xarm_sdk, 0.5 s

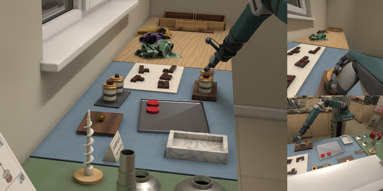R 255 -760 866, 51 -24 -83, -42 -91 0, 5, tips 18 32 106, 18 61 108, 6 45 65. Camera 643 1232 1439, -6 -94 -33, -100 5 4
arm.set_servo_cartesian([254.9, -760.5, 866.5, 179.7, -34.0, -24.4])
arm.set_gripper_position(48)
arm.move_thumb(17.8, 32.1, 106.3)
arm.move_index(18.4, 60.6, 108.1)
arm.move_middle(6.1, 44.5, 65.1)

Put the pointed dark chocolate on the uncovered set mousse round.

arm.set_servo_cartesian([254.9, -760.6, 861.0, 179.7, -34.0, -24.4])
arm.set_gripper_position(47)
arm.move_thumb(17.8, 31.6, 105.8)
arm.move_middle(6.1, 44.5, 66.7)
